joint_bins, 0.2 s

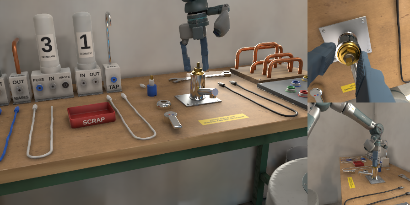R joints -19 22 95 -7 69 -135, 528 143 117, -5 -14 -99, -39 -91 15, 41. Torso joints 69. Camera -399 479 360, 92 -16 -35, -19 -98 -3

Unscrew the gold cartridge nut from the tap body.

130 130 125 138 135 205 115 128
